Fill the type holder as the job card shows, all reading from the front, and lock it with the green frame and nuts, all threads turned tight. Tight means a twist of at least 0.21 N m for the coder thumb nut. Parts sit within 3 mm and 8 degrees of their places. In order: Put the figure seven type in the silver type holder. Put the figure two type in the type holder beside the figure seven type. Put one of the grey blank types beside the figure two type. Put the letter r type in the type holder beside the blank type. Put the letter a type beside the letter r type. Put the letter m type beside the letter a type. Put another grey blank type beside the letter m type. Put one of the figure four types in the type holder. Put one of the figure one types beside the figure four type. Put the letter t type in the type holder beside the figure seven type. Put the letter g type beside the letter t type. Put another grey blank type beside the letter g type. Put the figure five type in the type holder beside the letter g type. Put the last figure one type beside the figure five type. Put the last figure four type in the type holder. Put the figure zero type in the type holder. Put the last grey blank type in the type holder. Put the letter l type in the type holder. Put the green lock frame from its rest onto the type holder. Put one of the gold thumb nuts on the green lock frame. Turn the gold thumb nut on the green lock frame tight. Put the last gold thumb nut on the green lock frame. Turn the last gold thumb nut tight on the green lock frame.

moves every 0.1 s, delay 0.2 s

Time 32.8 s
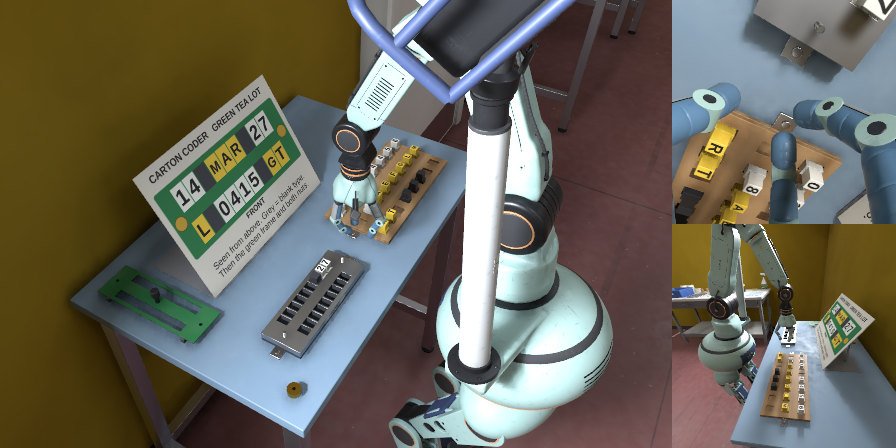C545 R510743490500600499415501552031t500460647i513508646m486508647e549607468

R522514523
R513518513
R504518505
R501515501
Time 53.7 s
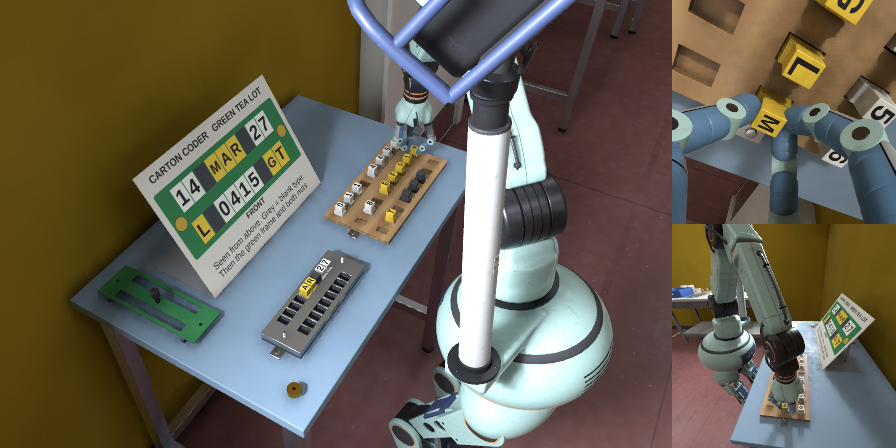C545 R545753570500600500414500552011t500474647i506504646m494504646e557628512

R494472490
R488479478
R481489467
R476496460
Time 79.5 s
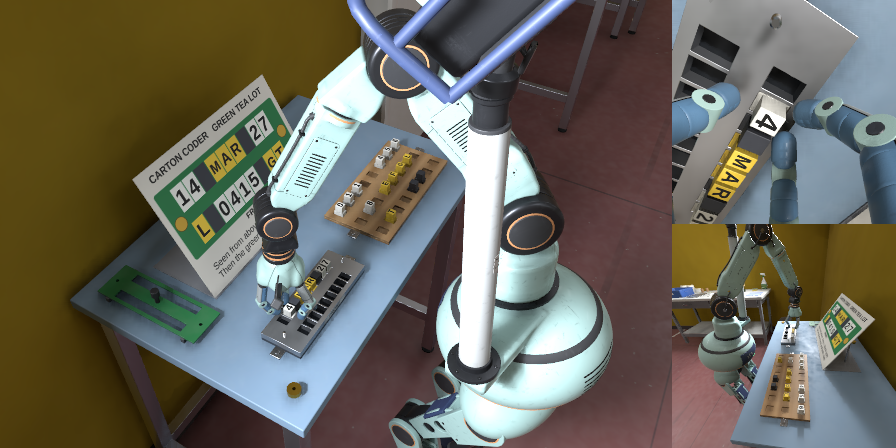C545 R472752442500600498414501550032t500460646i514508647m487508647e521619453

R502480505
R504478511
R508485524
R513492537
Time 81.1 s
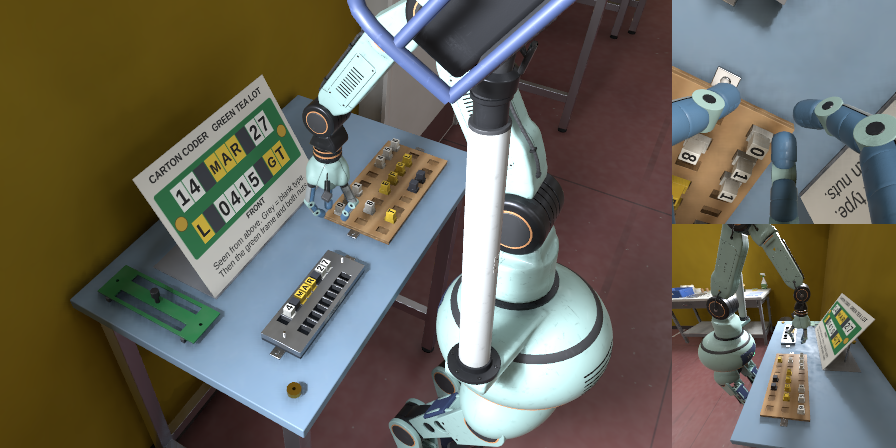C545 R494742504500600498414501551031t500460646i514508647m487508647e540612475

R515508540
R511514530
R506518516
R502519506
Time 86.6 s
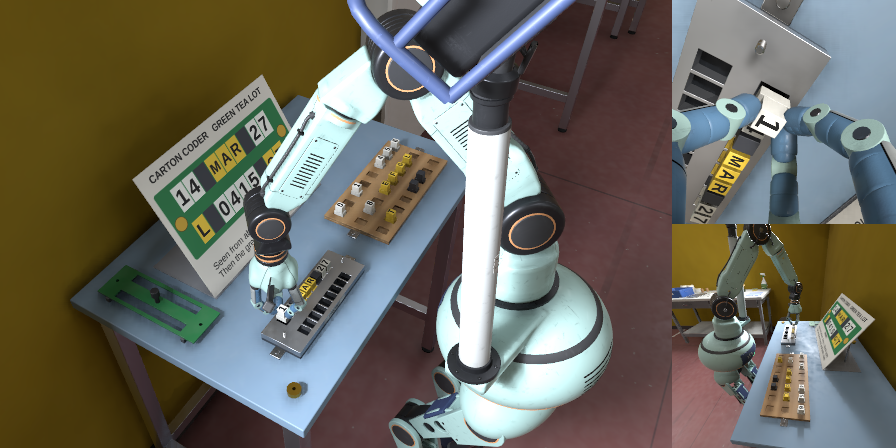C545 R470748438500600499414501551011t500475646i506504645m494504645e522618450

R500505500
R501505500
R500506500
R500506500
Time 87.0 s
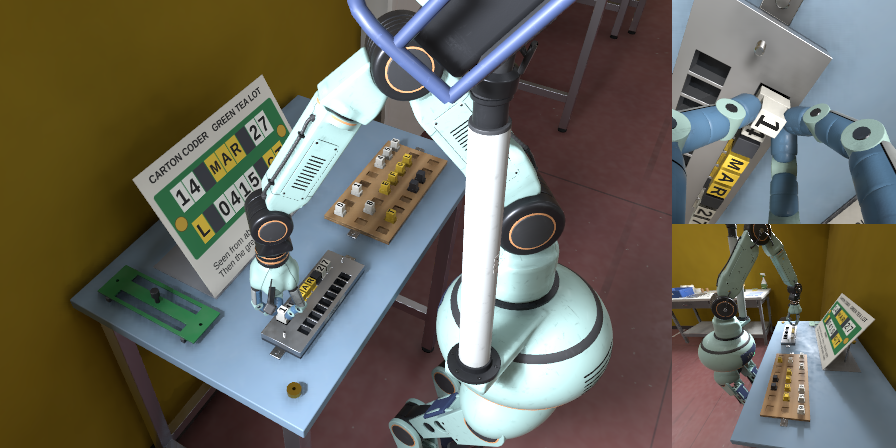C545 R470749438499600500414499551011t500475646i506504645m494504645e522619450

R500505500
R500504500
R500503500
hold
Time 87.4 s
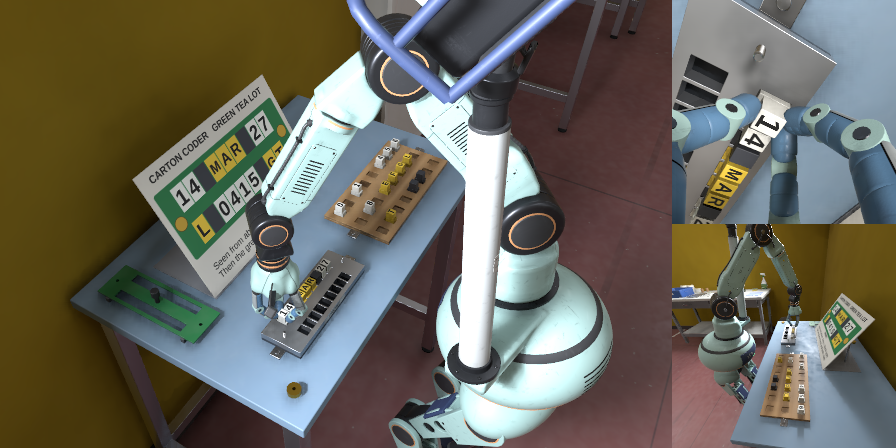C545 R470752438499600500414499551011t500475646i506504645m494504645e520620450

hold
Rt500499500i501501500m499501500
Rt500487500i506504500m494504500
Rt500488499
Rt500488499i506503500m493503500
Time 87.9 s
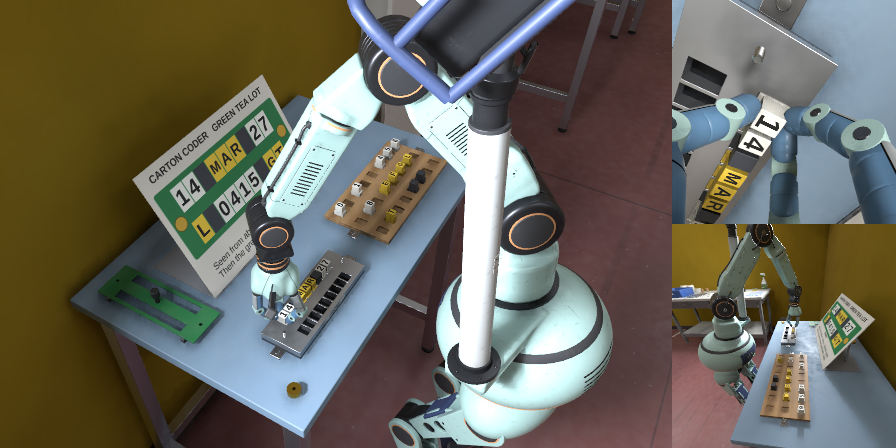C545 R470752438499600500414499551012t500474646i506504645m494504645e520620450

Rt500493500
Rt500497501i502501501m498501501
Rt500500501i501500501m500500501
hold
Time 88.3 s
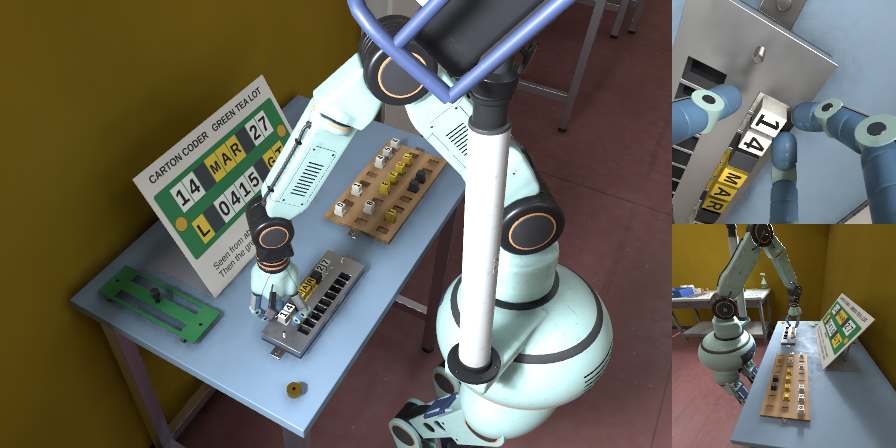C545 R470752438499600500414499551031t500460645i513508645m487508645e520620450

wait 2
R500493500
R500486501
R503481504
R507479509
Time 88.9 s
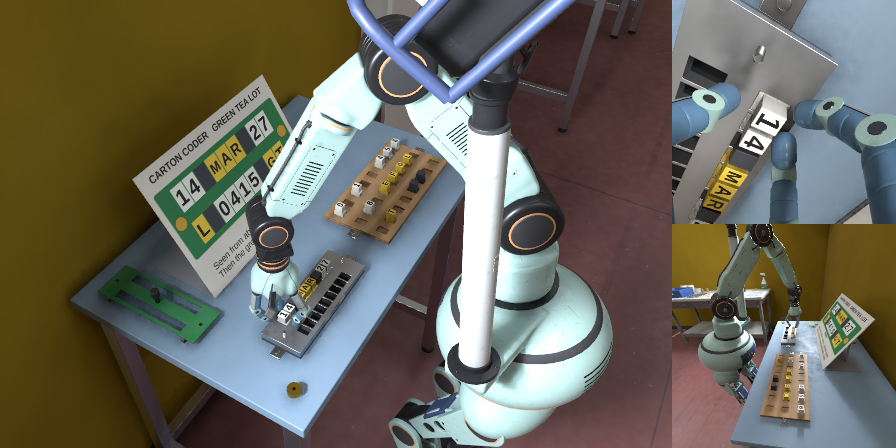C545 R470751438499600500414499551031t500460646i514508646m487508646e521620450

R517484521
R526491533
R531497540
R533499543500500499500
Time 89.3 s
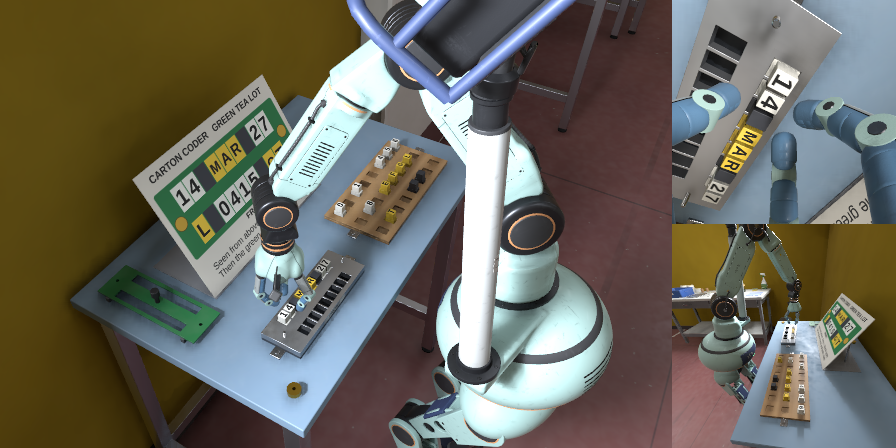C545 R474743443499600500414499551031t500460646i514508646m487508646e528614453

R534500544
R534500543
R533500543
R534500544
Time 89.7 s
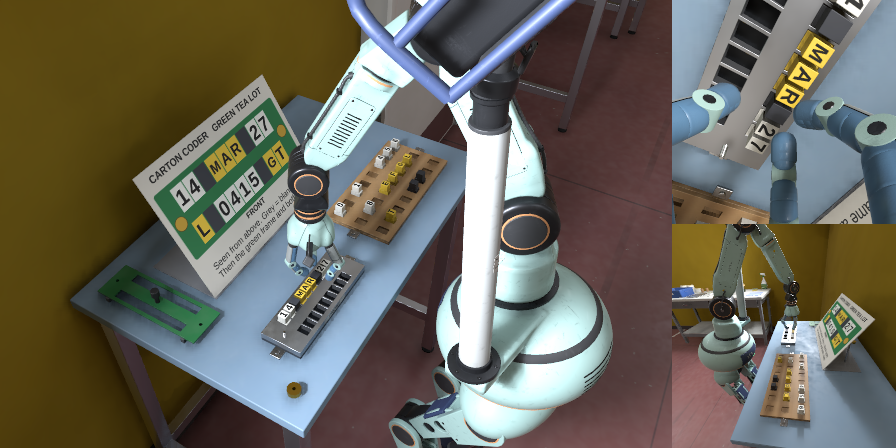C545 R486743459499600499414500551031t500460646i514508646m487508646e538610460

R534500544
R534500543
R533500543
R533500543
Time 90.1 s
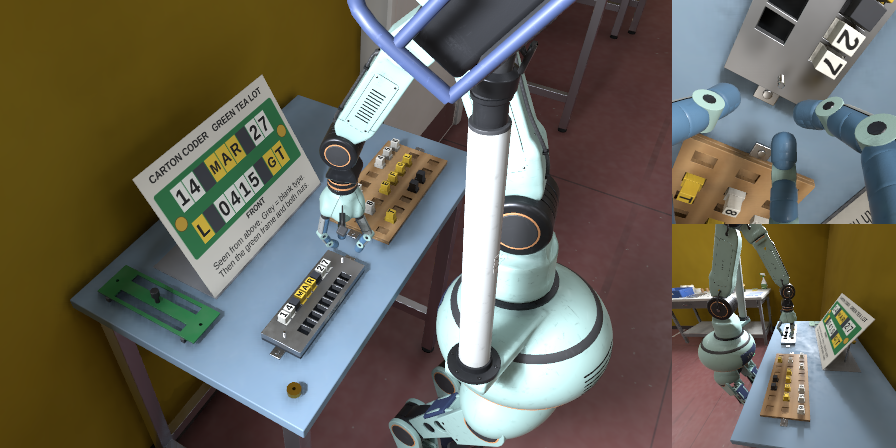C545 R503743480499600499414500551031t500460646i514508646m487508646e547607466

R534501544
R534503543
R528508535
R521514527
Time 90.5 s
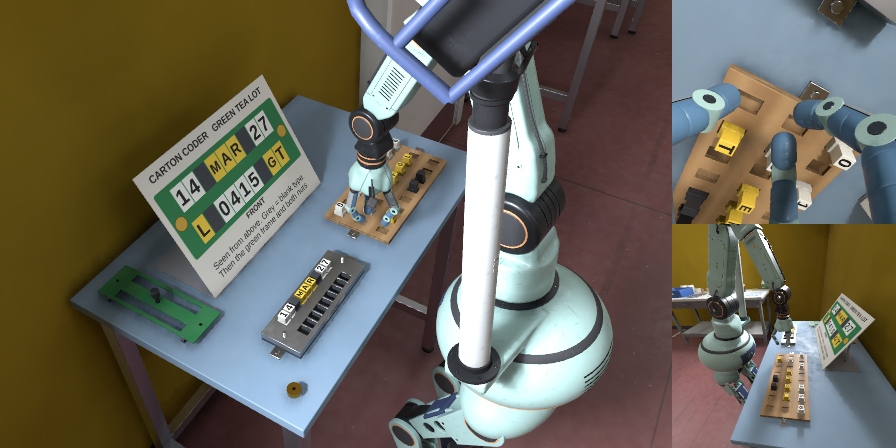C545 R517743499499600499414500551031t500460646i514508646m487508646e553606471

R511518515
R503518506
R500515502
R500511500
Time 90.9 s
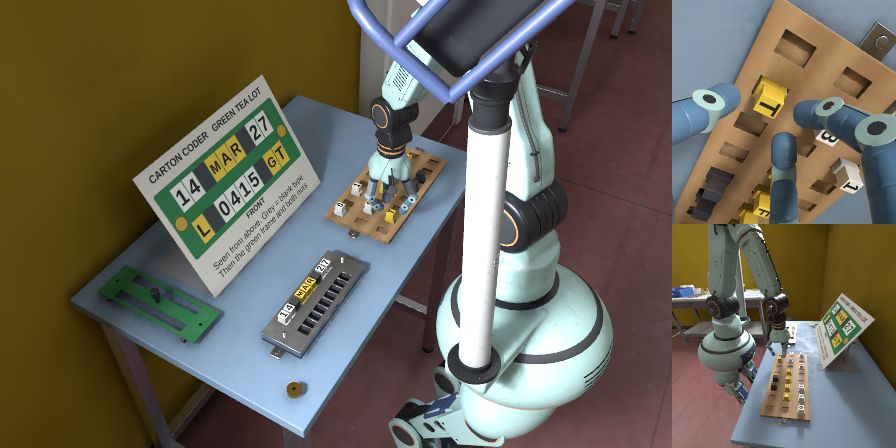C545 R527748511499600499414500551031t500460646i514508646m487508646e552609479

hold
R500501500
hold
hold
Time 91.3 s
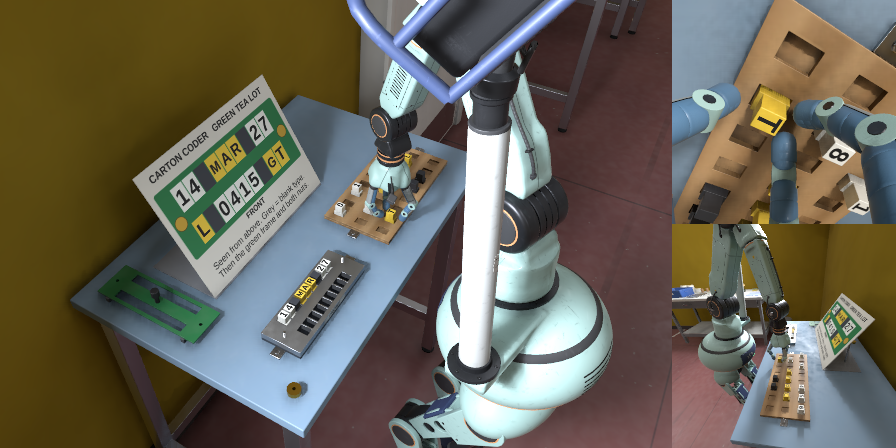C545 R527753511500600500414500551031t500460646i514508646m487508646e549612483

Rt500513501i493496500m507496500
hold
Rt500513500i493496499m507496499
hold
Rt500505499i497498499m503498499
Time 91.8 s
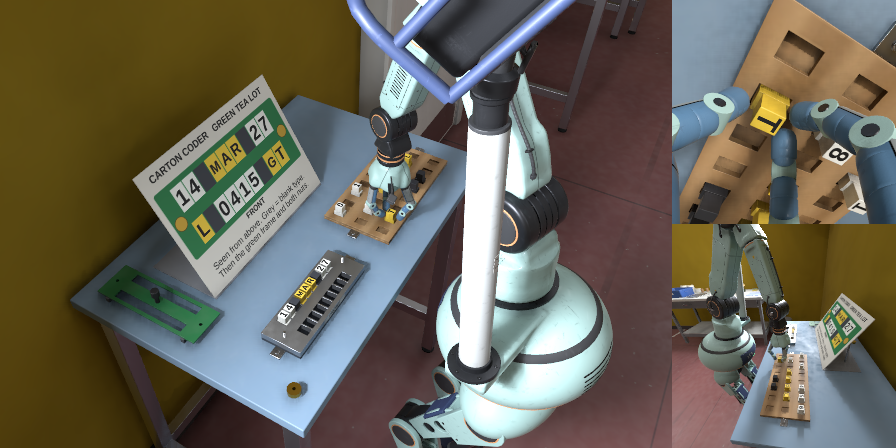C545 R527753511500600500414500551019t500469647i510506647m491505647e549612483

Rt500506498i495497498m505497498
Rt500508497i493495497m506495497
Rt500509496i492494495m508494495
Rt500510496i491493494m508493494
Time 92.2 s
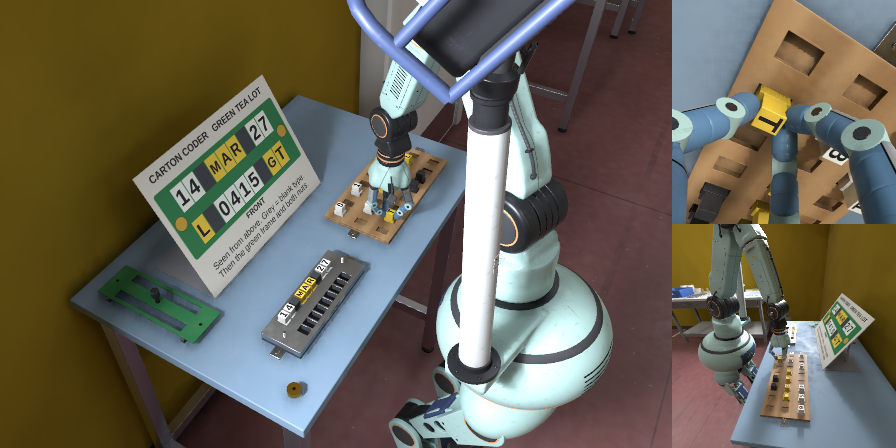C545 R527753511500600500414500551013t500474647i507505647m493505647e549612483

Rt500511496i490492493m509493493
hold
hold
R500491500
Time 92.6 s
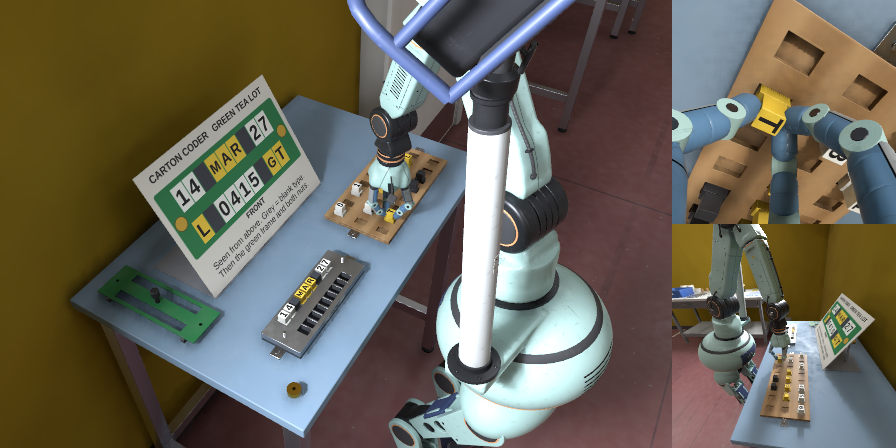C545 R527753511500600500414500551011t500474647i506504646m494504646e549612483

R500482500
R498475497
R494472491
R488479480
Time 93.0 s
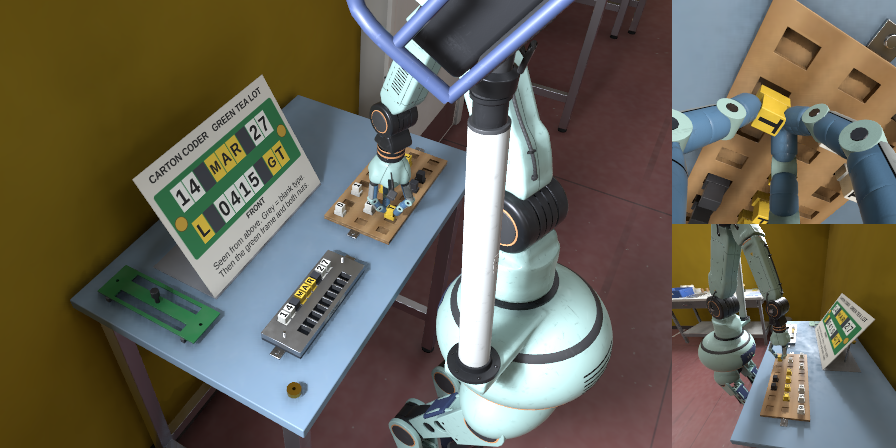C545 R527750511500600500414500551011t500475647i506504646m494504646e551610480

R482489470
R478496464
R477499461
R476501460
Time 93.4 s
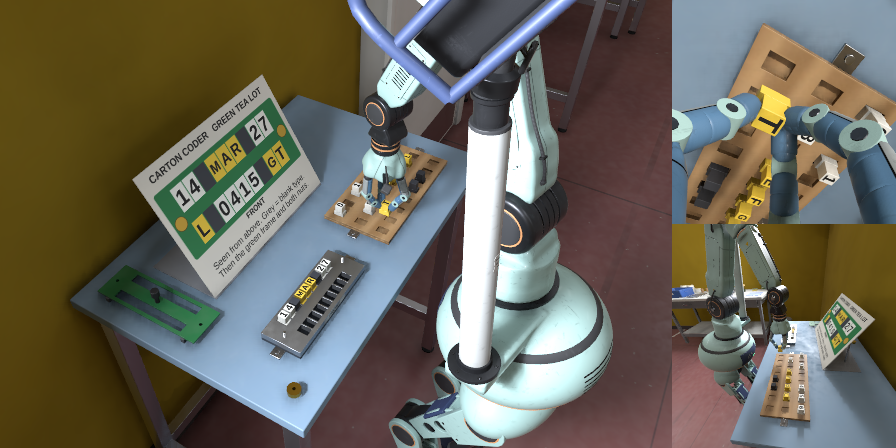C545 R522740503500600500414500551011t500475647i506504646m494504646e556605470

R476501460
R476501460
R476501459
R478501462
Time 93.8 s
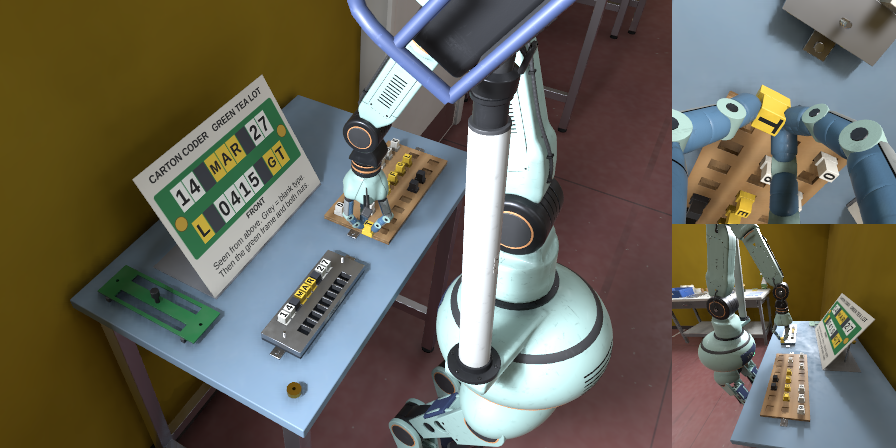C545 R512740486500600501414500551011t500475647i506504646m494504646e554605465

R480503465
R486507476
R492511487
R497514495
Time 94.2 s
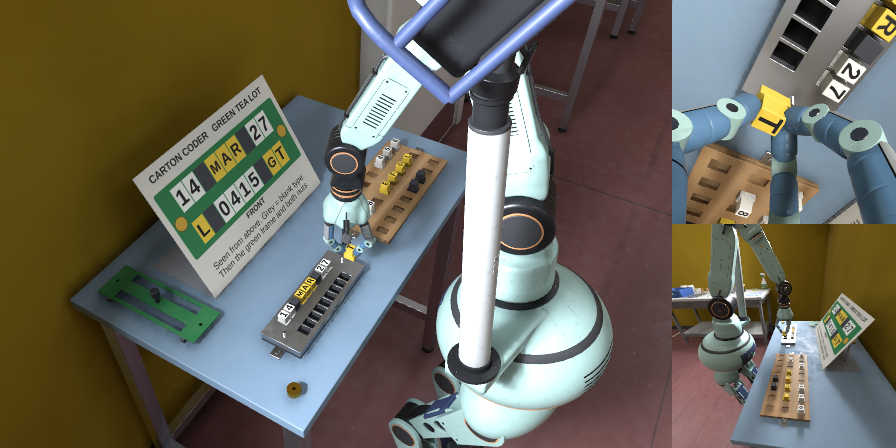C545 R502740469500600501414500551011t500475647i506504646m494504646e549605462

R499514498
R500512500
R500508500500500500500
R500504500
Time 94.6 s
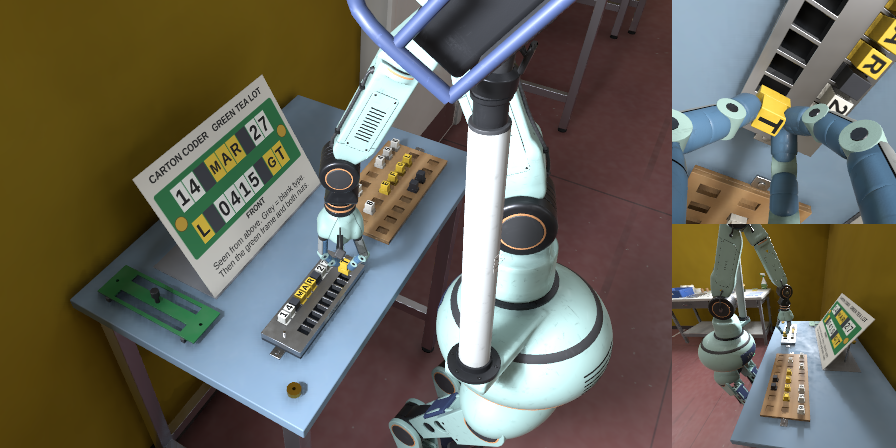C545 R500746466500600500414500551011t500475647i506504646m494504646e542608462

hold
hold
hold
R500501501499500501500
R500502501498499501500
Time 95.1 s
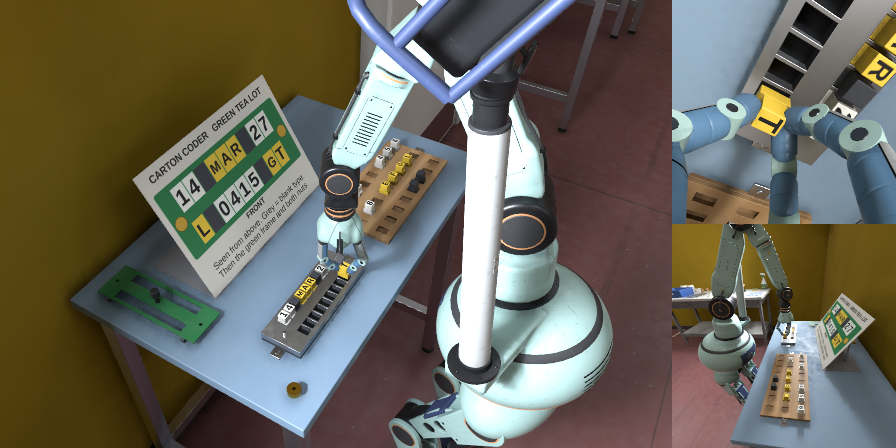C545 R500748466500600500414500551011t500475647i506504646m494504646e540609463

R501504501
R500505501499500500500
R500505500
R500505500
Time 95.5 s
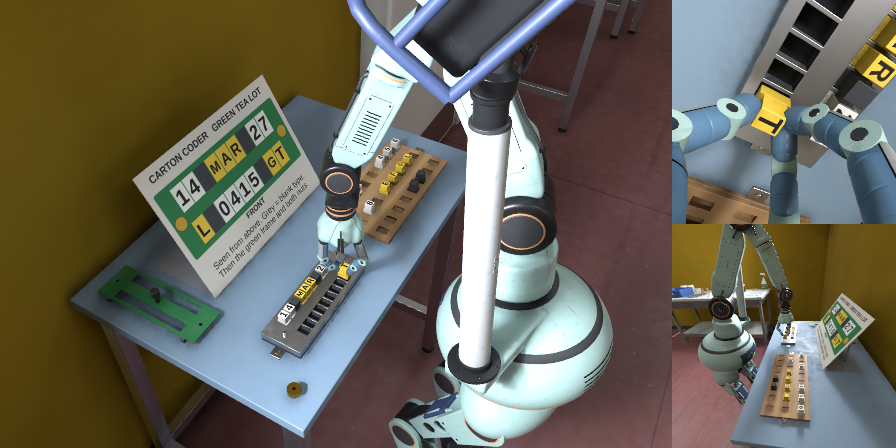C545 R500749466499600498414500551011t500475647i506504646m494504646e540609463

R500506500
R500506500
R500505500
hold
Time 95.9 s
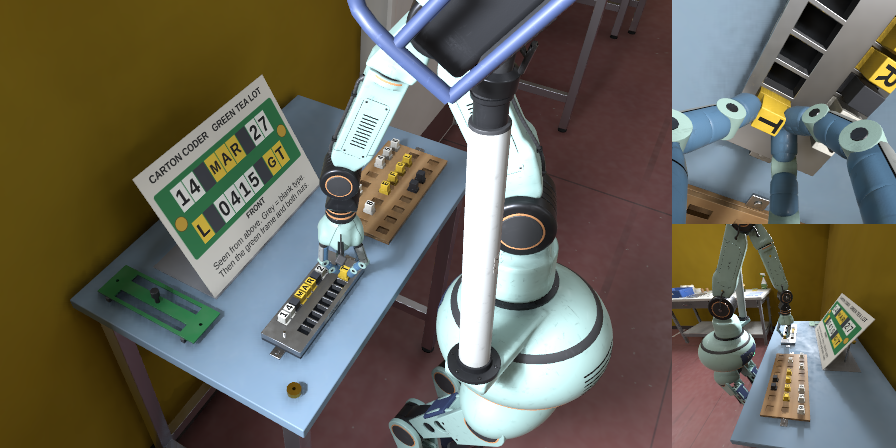C545 R500752466499600498414501551011t500475647i506504646m494504646e537611464

hold
Rt500493500i505503500m495503500
Rt500488499i506504500m494504500
Rm494504500
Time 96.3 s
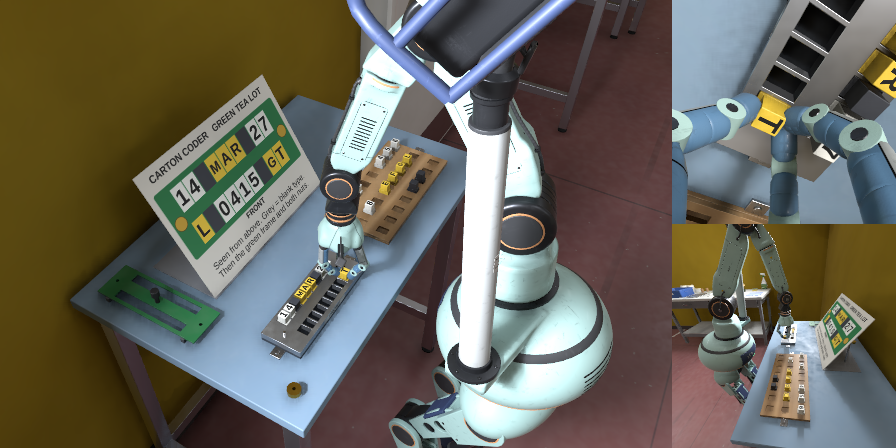C545 R500753466499600498414500551011t500475647i506504646m494504646e536611464

Rt500487499i507504501m494503501
Rt500493500i503501501m497501501
Rt500497501m499500501
Rt500501501
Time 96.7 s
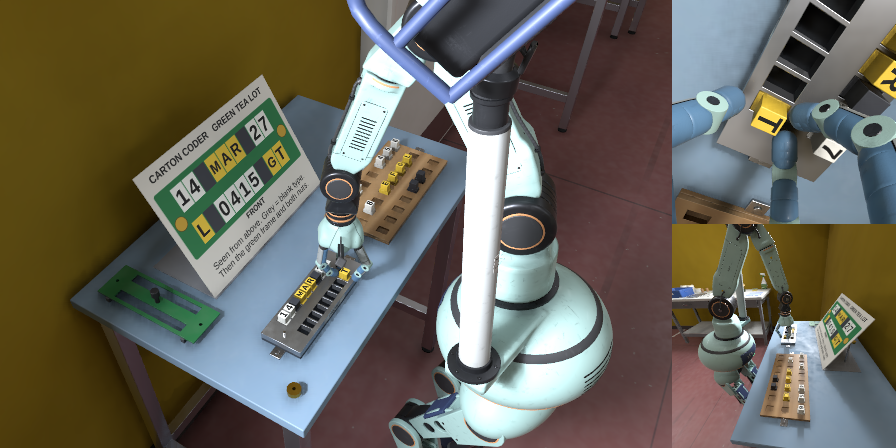C545 R500753466499600498414500551026t500464646i511507646m488507645e536611464

Rm500500501
Rt500502500
Rt500501500
hold
Rm500499500
R500499500m500499499
R500493500
R500486501
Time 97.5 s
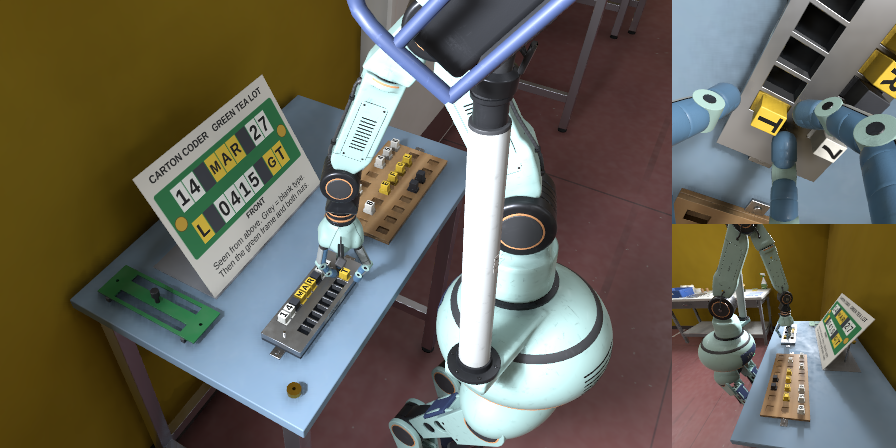C545 R500753466499600498414500551031t500460647i513508647m487507647e536611464

R502480504m500501500
R505478511
R510484525
R515492539
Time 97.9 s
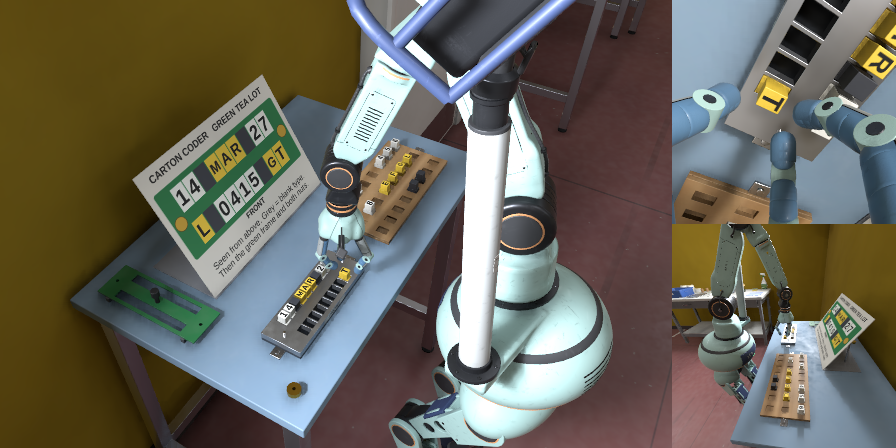C545 R501746467499600498414500551031t500460647i513508647m487507646e542608463

R519497548
R520499550501500499500
R521500552
R521501552
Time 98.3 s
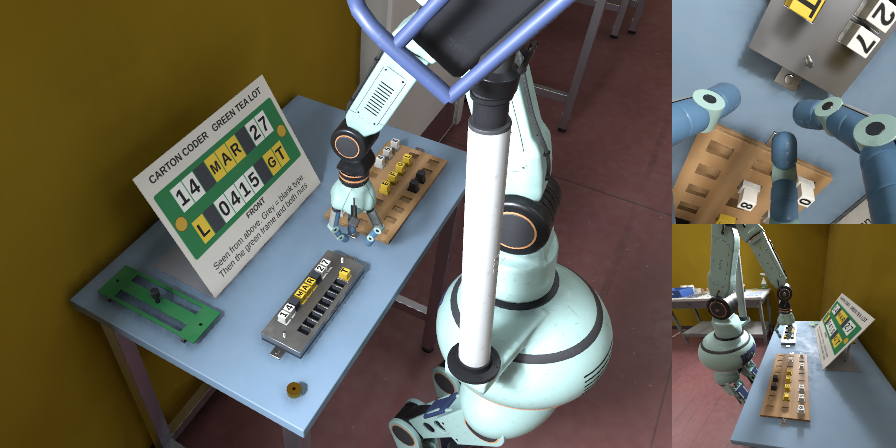C545 R507742485499600497414501551031t500460647i513508647m487508646e549606467

R521501552
R521501552502500499500
R521500552
R521500551
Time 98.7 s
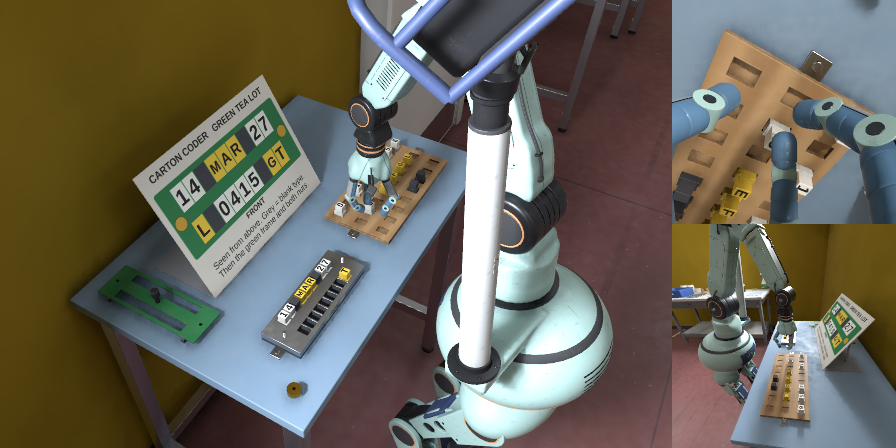C545 R516742508499600497414501551031t500460647i513508647m487508646e551608474

R521501552
R521502552
R521502552
R520503550
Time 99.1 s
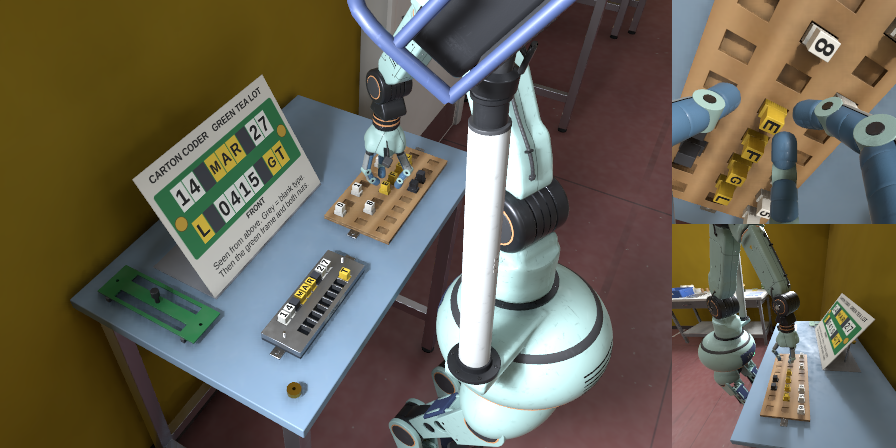C545 R525742530499600498414500551031t500460647i513508647m487508646e552611484

R517509542502501499500
R512515531
R506518517501500500500
R502518506
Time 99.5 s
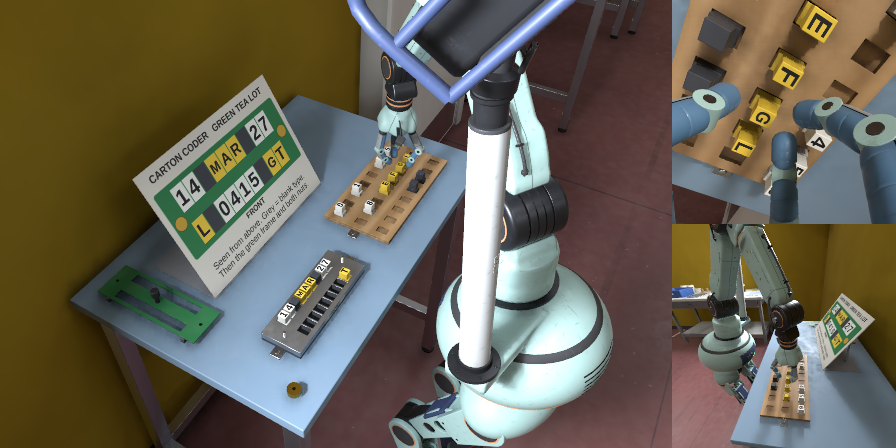C545 R533745550500600499414500551031t500460647i513508647m487508646e554617496

R501515501
R500510500
R500506500
hold
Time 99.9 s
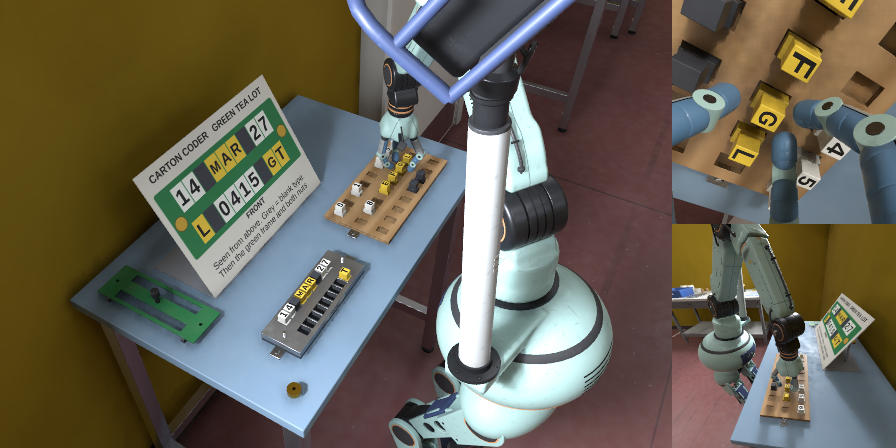C545 R535752553500600499414500551031t500460647i513508647m487508646e552621503

hold
hold
Rt500514500i492496499m507496500
hold
Rt500513500i493496499m507496499
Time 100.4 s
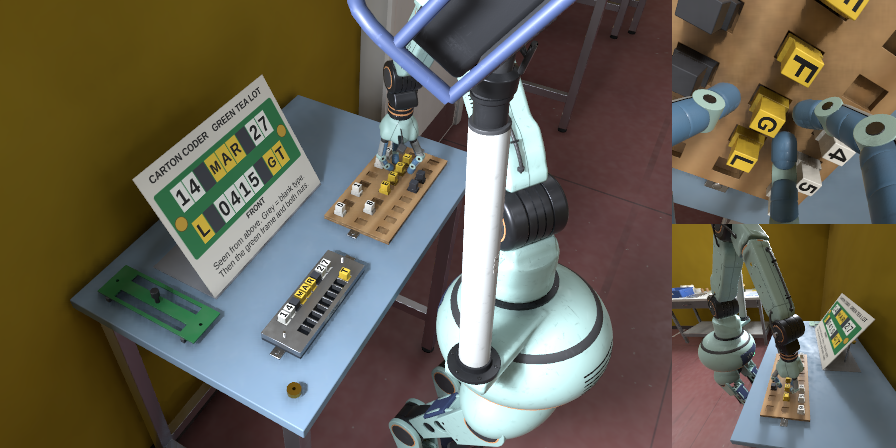C545 R535753553500600500414500551031t500460647i513508647m487508646e552622503

hold
Rt500505499i497498498m503498498
Rt500506498i495496497m505496497
Rt500508498i494495496m506495496
